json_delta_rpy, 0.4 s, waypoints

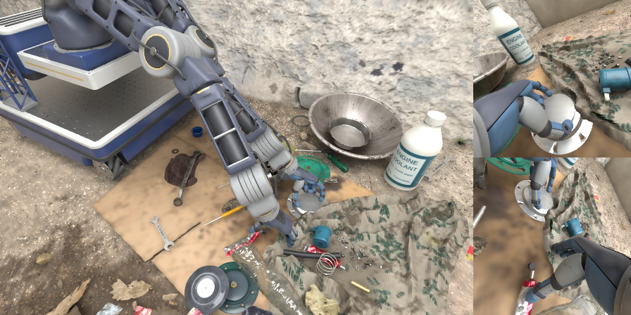R 820 -223 29, -24 -9 -97, 87 42 -26, 81, tips 12 -11 103, 18 89 104, 3 90 105, -10 90 102. L 874 -71 23, 30 -34 -89, -74 -67 0, 39, tips 16 -6 101, 13 -77 100, 6 -38 54, -9 -35 48. Camera 943 -597 657, -37 63 -68, 87 49 -2

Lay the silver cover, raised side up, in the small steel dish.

{"right": {"position": {"x": -8.1, "y": -1.0, "z": -8.7}, "rotation": {"roll": -0.5, "pitch": 2.0, "yaw": -0.4}, "thumb": {"thumb_x": 0.1, "thumb_y": 0.0, "thumb_z": 0.3}, "index": {"index_x": 0.1, "index_y": 0.1, "index_z": 0.0}, "middle": {"middle_x": -2.9, "middle_y": 6.5, "middle_z": -0.2}, "ring": {"ring_x": -0.8, "ring_y": -0.4, "ring_z": 0.5}}, "left": {"position": {"x": -3.1, "y": 8.4, "z": 0.7}, "rotation": {"roll": 0.2, "pitch": -0.1, "yaw": 0.1}, "grip": 0.30, "thumb": {"thumb_x": -2.2, "thumb_y": -24.9, "thumb_z": -7.1}, "index": {"index_x": 2.4, "index_y": 29.4, "index_z": -5.6}, "middle": {"middle_x": 0.0, "middle_y": 0.0, "middle_z": -0.5}, "ring": {"ring_x": 0.0, "ring_y": -0.5, "ring_z": -0.5}}}
